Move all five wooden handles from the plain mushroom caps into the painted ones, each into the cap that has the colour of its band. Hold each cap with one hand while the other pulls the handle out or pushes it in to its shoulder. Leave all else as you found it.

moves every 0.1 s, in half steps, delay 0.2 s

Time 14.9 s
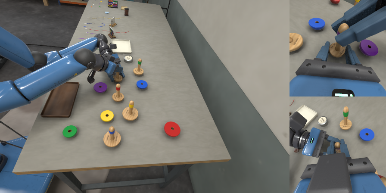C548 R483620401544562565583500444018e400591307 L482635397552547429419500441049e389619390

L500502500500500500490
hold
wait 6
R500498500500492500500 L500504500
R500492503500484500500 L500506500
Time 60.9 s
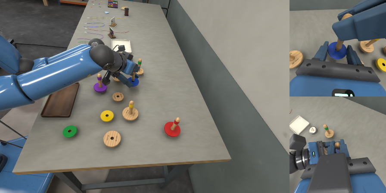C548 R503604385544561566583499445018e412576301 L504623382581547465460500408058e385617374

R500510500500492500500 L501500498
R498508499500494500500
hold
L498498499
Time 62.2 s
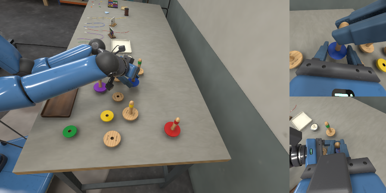C548 R503607385542560568586499449018e412575300 L504623382581547465460500408058e385617374

R496522499497488503500
R496518499497482503500
R494518498497482503500
hold
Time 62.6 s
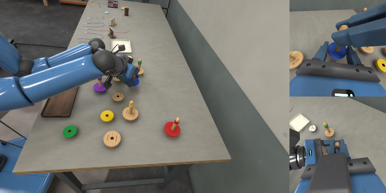C548 R503607385540560569587499451018e414573300 L504622382581547465460500408058e385617374

hold
hold
R494514501 L497500500
R497510500499498502500 L497504500
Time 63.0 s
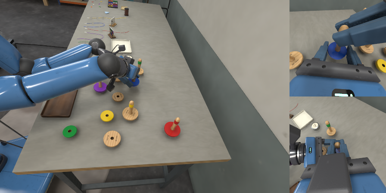C548 R503607385536560572590499456018e415571299 L504622382581547465460500408058e385617374

R499508502 L497506500500502500500
R499504502 L497508500
hold
hold
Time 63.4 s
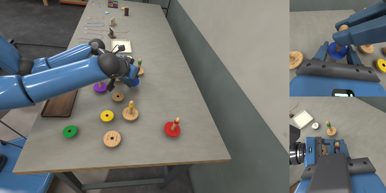C548 R503608385535560572590500456018e415570300 L504623382581546464459500409058e385617375

hold
hold
L498504499
R500498500
L497506497
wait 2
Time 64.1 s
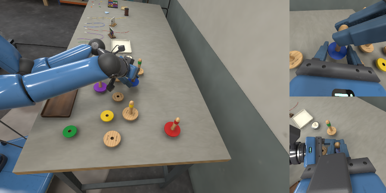C548 R503608385535561571590500456018e415570300 L504623382581546464459500409058e385617374

hold
R502496501501500498524
hold
hold
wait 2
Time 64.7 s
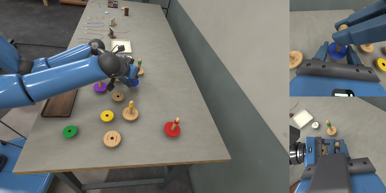C548 R503608385535561571590500456021e415570300 L504623382581546464459500409058e385617374

hold
hold
hold
R496502499 L497502500
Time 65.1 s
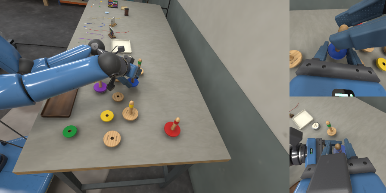C548 R503607386535560572590499456042e415570300 L504624382581547464459500409058e384618374

R487496500 L489506501
R486488498 L492512506
R491480492 L506518518
R497478487 L524524525
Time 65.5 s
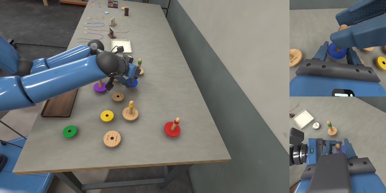C548 R501606385535560572590499456042e414574299 L503625382581547464459500409058e383618374

R503478484 L536526525
R504476485 L540526520
R499476486 L537524518
R495480488 L531518513
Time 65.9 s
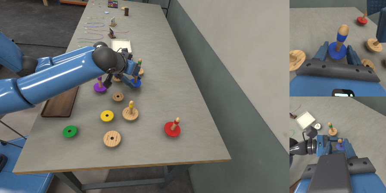C548 R501600382535560572590499456042e413576297 L510630387581547464459500409058e389615377

R495484491 L524514509
R497486495 L518514507
R498490496 L512512507
R500496497 L506510505
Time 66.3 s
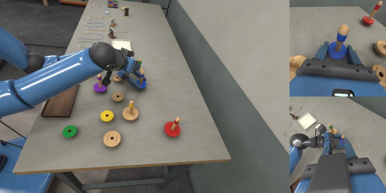C548 R500596380535560572590499456042e413577297 L516634390581547464459500409058e395612380

hold
hold
R500500500
hold
L500504500499500502525
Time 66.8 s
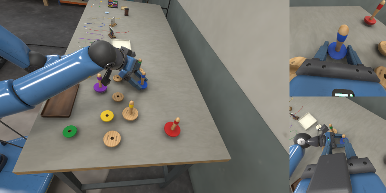C548 R500595380535560572590499456042e413577296 L516634390581546464459500409058e395612380

hold
hold
hold
hold
hold
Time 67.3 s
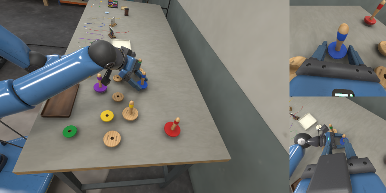C548 R500595380535560572590499456042e413577296 L516635390581547464459499409083e395611380

R496502502 L492494501
R495502503 L478486505501498498500
R491502508 L464476509501496498500
R485500511 L452466514500496497500
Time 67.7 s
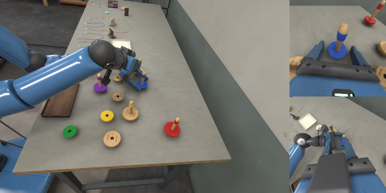C548 R500595380535560572590500456042e413578297 L515634391581547464460500409083e393613380

R480502515500498500500 L441460524498498496500
R476504519 L431458533498500496500
R471504525499498502500 L435466547497500495500
R467504530 L443482562497502495500
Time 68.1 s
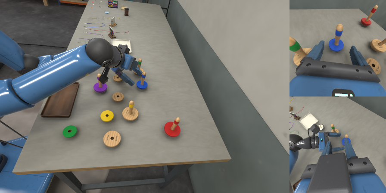C548 R497595383534560572590499457042e411579298 L503625395583545466462501408083e384617379

R469504528499498502500 L463494573498502496500
R471502525 L490498575498502496500
R476498522500498500500 L506500568498504496500
R482502519 L511504559
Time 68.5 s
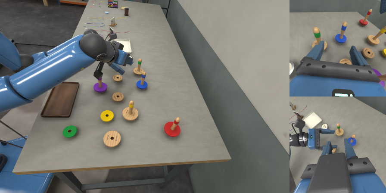C548 R489595390533561572591500458042e408580301 L493621411584541464461500408083e382616384

R486504514 L510506547498500499500
R488502508500498500500 L507504535498500499500
R491500505 L504502524
R496502502
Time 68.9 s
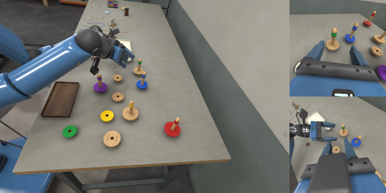C548 R486595393532561572591500459042e406581302 L495622421584539463460500409083e387612391

hold
L500502500
hold
hold
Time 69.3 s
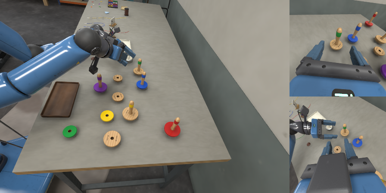C548 R485595393532561572592500460042e406581303 L496622423584539463460500409083e387612392

hold
hold
L500500500
L502500501
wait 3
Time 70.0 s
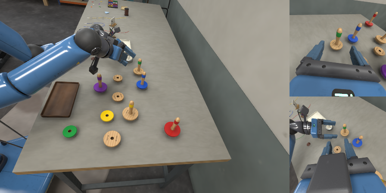C548 R485595393532561572592500460042e406581303 L496622423584539463460500409083e388611393

L518510491
L534520484
L545530480
L545536480
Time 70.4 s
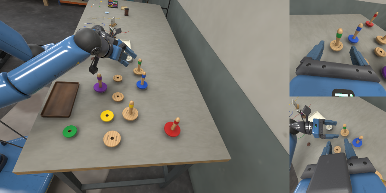C548 R485595393532561572592500460042e406581303 L500623422584539463459500409083e390611392

L540536484
L529534487
L520528491
L512522495
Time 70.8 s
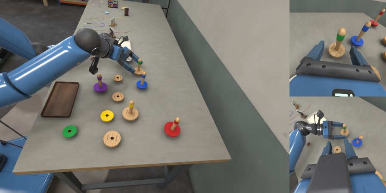C548 R485596393532561572592500460042e406581303 L509632418584539463459500409083e395608392

L505514497
hold
hold
L500502500500500500460
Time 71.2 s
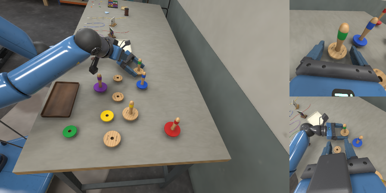C548 R485595393532561572592500460042e406581303 L510634417584539463460500409083e396607392

L500502500500502500460
L500502500500500500460
L499502502500500500460
L498502499500500500460
L500500500500500500490
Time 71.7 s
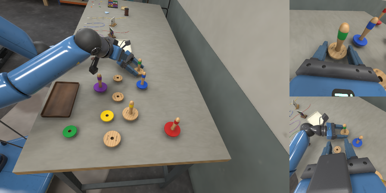C548 R485596393532561572592500460042e406581303 L510634417584539462459500409059e396607393

L500500500500500500490
L500502500500500500490
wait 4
L491496490
L477488478
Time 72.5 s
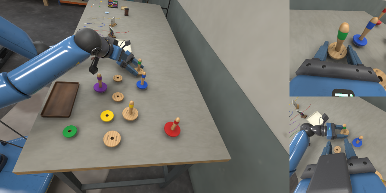C548 R485595393532561572592500460042e406581303 L510634417584539462459500409059e396607393

L464482465
L455476454
L448474447
L447474445
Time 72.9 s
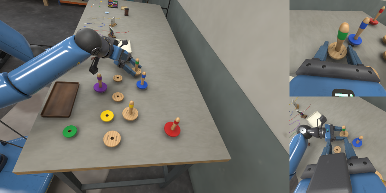C548 R485596393532561572592500460042e406581303 L505631412584539463460500409059e388613386

L451476449
L459480456
L468484466
L478490476
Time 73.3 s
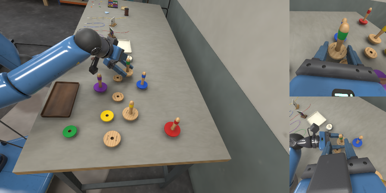C548 R485595393532561572592500460042e406581303 L493625400584539463460500408059e378619378

L487496487
hold
hold
hold
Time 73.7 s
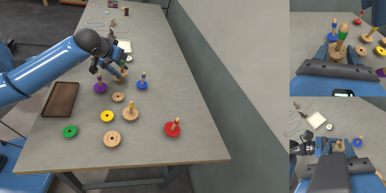C548 R485595393532561572592500460042e406581303 L489623396584539462459500409059e375620376

hold
R504512508
R506524518
R506534521
R507538519
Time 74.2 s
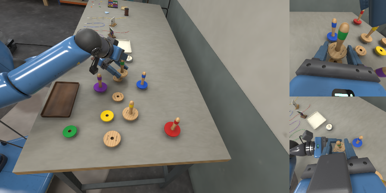C548 R486598395532561572592500460042e407579303 L489623396584539462459500409059e375620376

R506536515
R502530510
R503526505500502500500
R502522504
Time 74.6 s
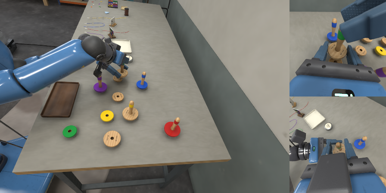C548 R487605398532561572592500460042e407577305 L489623396584539462459500409059e375620376

R500512503
hold
hold
R500502497500500500460
